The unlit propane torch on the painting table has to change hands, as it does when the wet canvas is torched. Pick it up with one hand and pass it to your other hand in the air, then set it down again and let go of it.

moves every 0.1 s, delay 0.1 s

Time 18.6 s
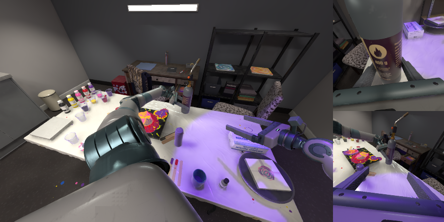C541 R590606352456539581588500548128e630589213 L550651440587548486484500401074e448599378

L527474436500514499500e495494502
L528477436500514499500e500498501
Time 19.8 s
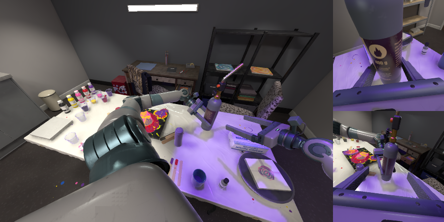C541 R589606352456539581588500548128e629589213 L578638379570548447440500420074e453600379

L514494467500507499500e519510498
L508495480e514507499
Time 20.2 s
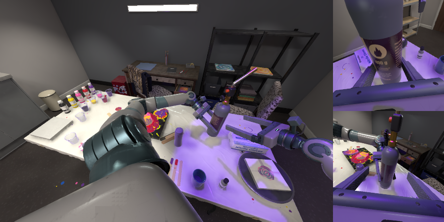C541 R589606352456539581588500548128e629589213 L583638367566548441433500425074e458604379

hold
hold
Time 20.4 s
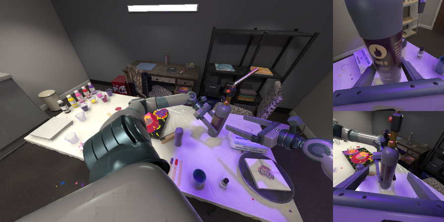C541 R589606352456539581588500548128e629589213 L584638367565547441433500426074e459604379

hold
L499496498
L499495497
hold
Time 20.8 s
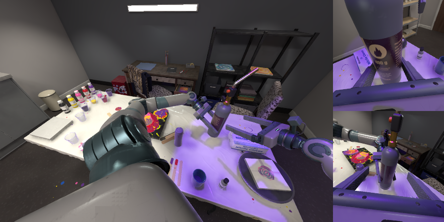C541 R589606352456539581588500548128e629589213 L584638367565547441433500426074e459604379

hold
hold
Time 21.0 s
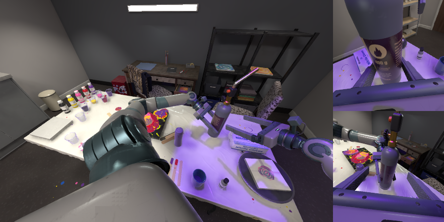C541 R589606352456539581588500548128e629589213 L584638366565547441433500426074e459604379

R495501505
R491504513
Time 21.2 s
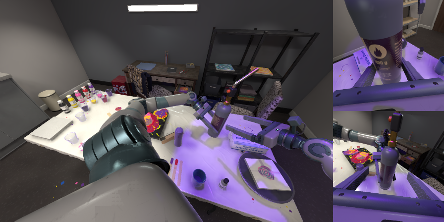C541 R589606352456539581588500548128e629589213 L584638366565547441433500426074e458604379

R483508526
R478511535
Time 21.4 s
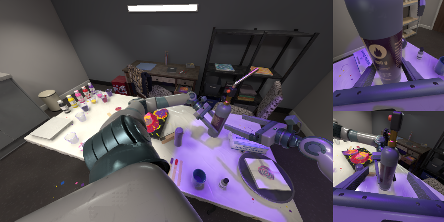C541 R588607355456539581588500548128e628589215 L584638366565547441433500426074e458604379

R476513540
R476513540
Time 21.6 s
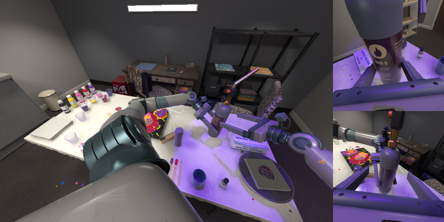C541 R584609361455539581587500548128e626590220 L584638366565547441433500426074e458604379

R479512534
R482510528
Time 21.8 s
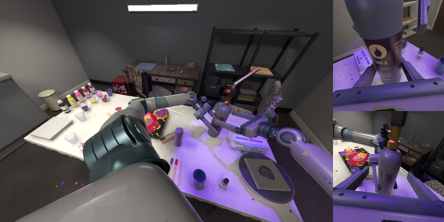C541 R581612368455539581587500549128e622591227 L584638366565547441433500426074e459604379

R487507520
R491504513500500500460
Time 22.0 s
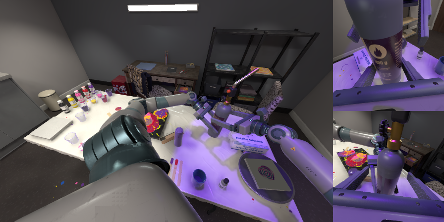C541 R578613373455539581587500548128e619592232 L584638366565547441433500426074e459604379

R495502507500500500460
R496500503500500500460 L499496498
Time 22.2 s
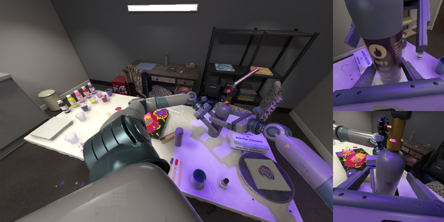C541 R577614375455539580587500549108e617593235 L584638366565547441433500426074e459604379

R498499500500500500460
R499498499500500500460
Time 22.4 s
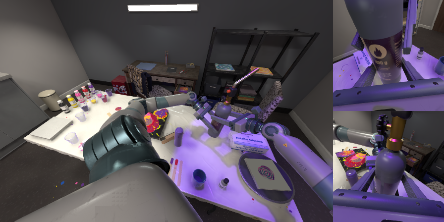C541 R576615376455539580587500549074e616593236 L584638366566547441433500426074e459604379

R500498498501500500490
R500498498501500500490
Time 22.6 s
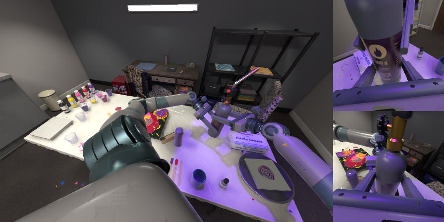C541 R576615376455539580587501549074e616593237 L584638366565547441433500426074e459604379

R499498498501500499490
hold
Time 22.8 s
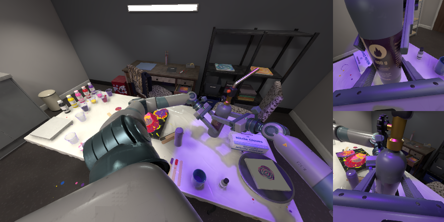C541 R576615376455539580587501549074e616593236 L584638366565547441433500426074e459604379

hold
hold
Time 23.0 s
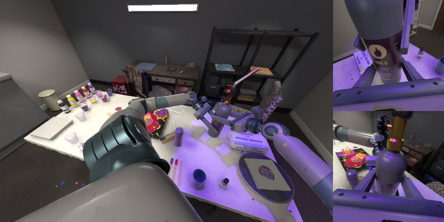C541 R576615376455539580587500549074e616593236 L584638366566547441433500426074e459604379

L499498498500500500540
L499498498500500500540
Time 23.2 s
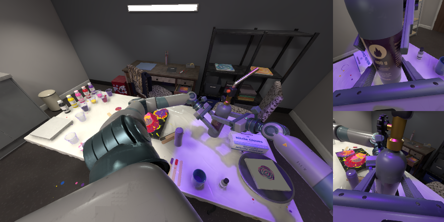C541 R576615376455539580587500549074e616593236 L584638366566547441433500426074e459604379

L498499498500500500540
L498501498500501500518
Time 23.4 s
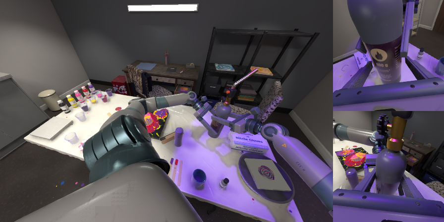C541 R576616376455540580587500549074e616593236 L584637366566547441433500426116e459604379

hold
hold
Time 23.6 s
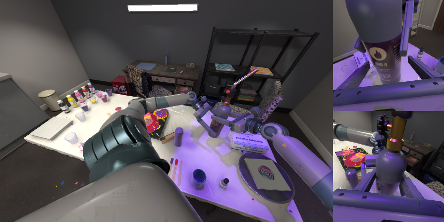C541 R576616376455539580587500549074e616593237 L584637366565547441433500426128e458604379

L496497501
L490493506
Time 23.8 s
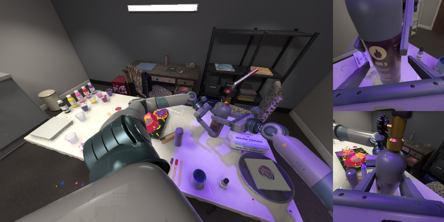C541 R576615376455539580587500549074e616593237 L584637366565547440433500426128e459604378

L481488515
L471482524
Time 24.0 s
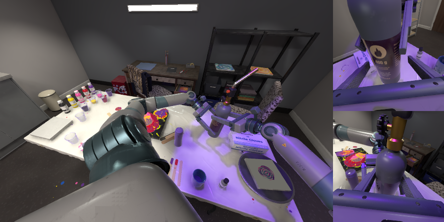C541 R576615376455539580587500549074e616593237 L582637367565547440433500426128e458604379

R499500498 L462477532
R499506498 L457474537
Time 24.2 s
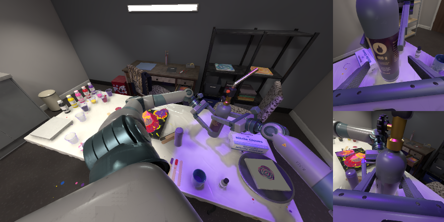C541 R576615376455539580587500549074e616593237 L578634372565547440433500426128e455601379

R500517498 L456473537
R500528498 L459475535
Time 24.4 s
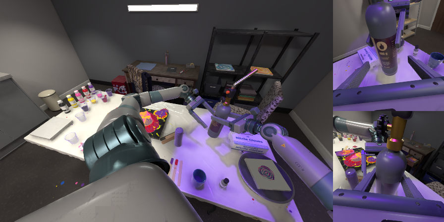C541 R576617376455539580587499549074e616594237 L571630378565547441433500426128e451597380

R500537497 L465479529
R499542497 L474484521
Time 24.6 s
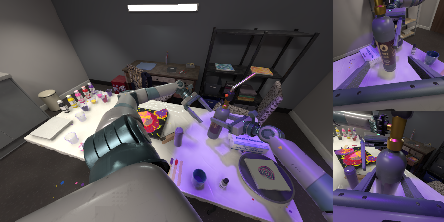C541 R577622376455539580587499549074e614597236 L564626384565547441433500426128e447592381

R499540497 L482489513
R499537498
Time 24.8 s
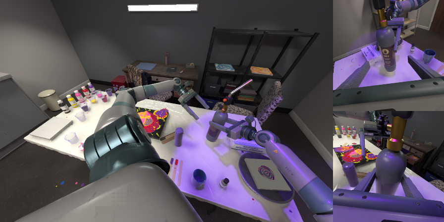C541 R576630376455539581587499549074e612601236 L560624388565547441433500426128e444589381

R500531498
R499526497
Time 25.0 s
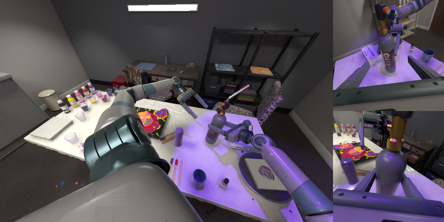C541 R576636376455539580587499549074e609606236 L559623389565547440433500426128e443588382

R500520497 L499498498
R500514497
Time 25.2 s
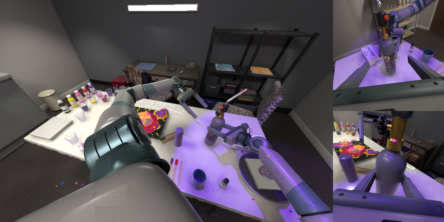C541 R576641376455539580587499549074e607609236 L558623389565547440433500426128e443587381

R499508498
R499503498 L499498498
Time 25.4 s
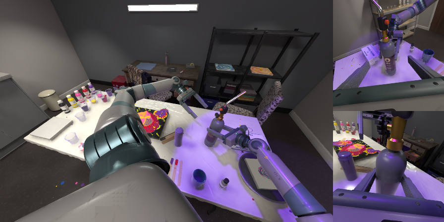C541 R576644376455539580587499549074e606611236 L558623389565547440433500426128e443587382

hold
hold
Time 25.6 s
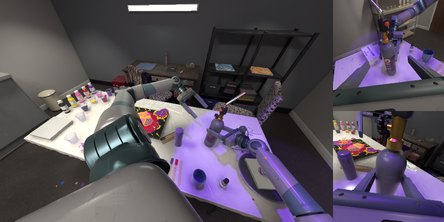C541 R576645376455539580587500549074e605611236 L558623389565547440433500426128e443587382

hold
R499497498500500500540
R499497498500500500540
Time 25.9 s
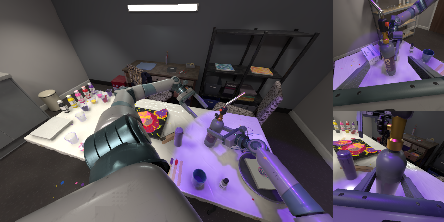C541 R576645376455539580587499549074e605611236 L559623389565547440433500426128e443587382

R500500497500500500534
hold
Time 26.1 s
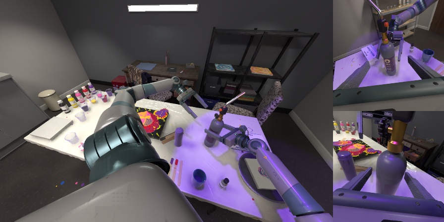C541 R576644376455539581587499549114e605611237 L559623389565547440433500426128e443588382

R500500498
hold
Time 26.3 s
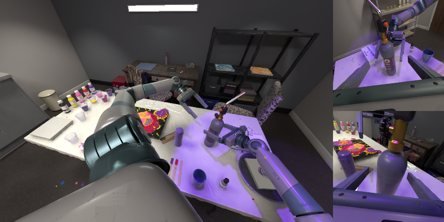C541 R577644376455539581587500549128e605611236 L559623389565547440433500426128e444588382

R501497494
R505495487
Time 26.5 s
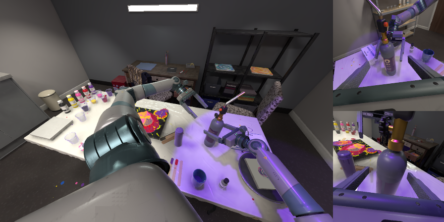C541 R577645376455539581587500549128e605611236 L559623389565547440433500426128e444588382

R512490476
R520486463
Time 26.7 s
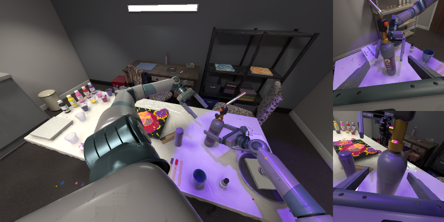C541 R577644375455539581587500549128e606611235 L559623389565547440433500426128e444588382

R525481453
R528479446
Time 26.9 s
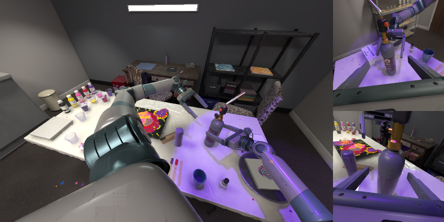C541 R580642370456539581588499548128e610611230 L559623389565547440433500426128e444588382

R528479446
R526481449
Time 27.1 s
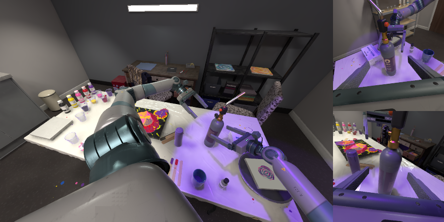C541 R584639362456539581588499548128e616610222 L559623389565547440433500426128e443588382

R521483457
R516487467
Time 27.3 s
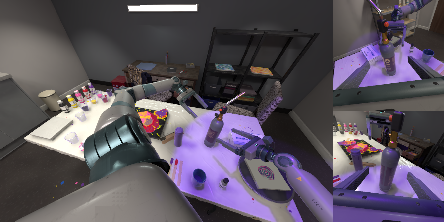C541 R589636354456539581588499548128e620609214 L559623389565547440433500426128e443588382

R510491478
hold
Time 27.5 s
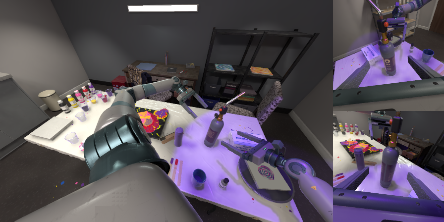C541 R592634348456539581588499548128e623608208 L558623390565547440433500426128e443588382

hold
R500498498
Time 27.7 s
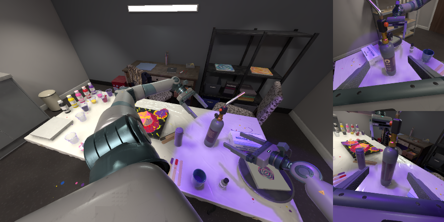C541 R593633345456539581588499548128e623608205 L558623390565547440433500426128e443588382

hold
hold
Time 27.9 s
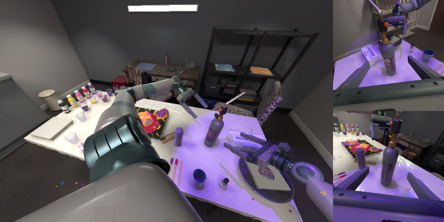C541 R594633345455539581587500549128e624608205 L558623390565547440433500426128e443588382

hold
hold
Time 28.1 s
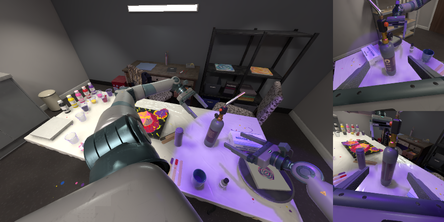C541 R594633345455539581587500549128e624608205 L559623390565547440433500426128e443588382

hold
hold
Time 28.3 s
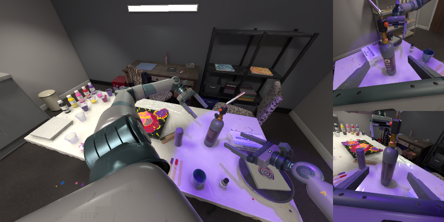C541 R594633345455539581587500549128e624607205 L559623390565547440433500426128e443588382

hold
hold
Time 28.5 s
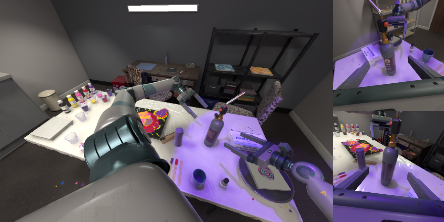C541 R594633345455539581587500549128e624607205 L559623390565547440433500426128e443588382

done
